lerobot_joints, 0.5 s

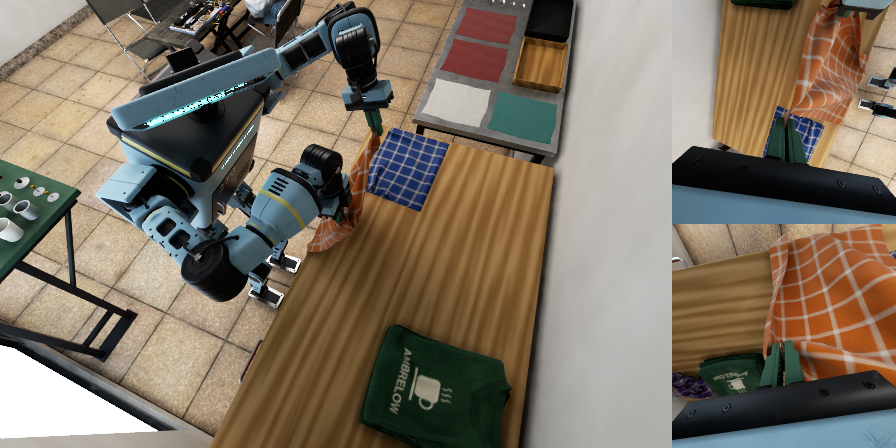R joints 130 24 -89 101 97 -93 -107, 490 -72 1086, 17 0 -99, -5 100 -1, 5. L joints 140 35 -82 99 99 -94 -25, 514 136 1216, 35 -12 -93, -94 -1 -35, 2. Torso joints 433. Base. Camera 697 -493 1852, -24 45 -86, 92 38 -5
{"right_j1.pos": 130.4, "right_j2.pos": 24.5, "right_j3.pos": -89.2, "right_j4.pos": 100.6, "right_j5.pos": 96.8, "right_j6.pos": -92.6, "right_j7.pos": -106.6, "right_grip.pos": 4, "left_j1.pos": 140.1, "left_j2.pos": 35.4, "left_j3.pos": -82.3, "left_j4.pos": 98.6, "left_j5.pos": 99.4, "left_j6.pos": -93.7, "left_j7.pos": -24.9, "left_grip.pos": 2, "t1.pos": 432.7, "forward.pos": 0.0, "left.pos": 0.0, "turn_left.pos": 0.0}

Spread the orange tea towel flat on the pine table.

{"right_j1.pos": 134.0, "right_j2.pos": 20.7, "right_j3.pos": -88.1, "right_j4.pos": 97.9, "right_j5.pos": 98.2, "right_j6.pos": -95.6, "right_j7.pos": -95.9, "right_grip.pos": 4, "left_j1.pos": 149.5, "left_j2.pos": 29.4, "left_j3.pos": -81.3, "left_j4.pos": 94.4, "left_j5.pos": 96.5, "left_j6.pos": -99.6, "left_j7.pos": -23.5, "left_grip.pos": 1, "t1.pos": 433.6, "forward.pos": -0.1, "left.pos": 0.0, "turn_left.pos": 0.0}
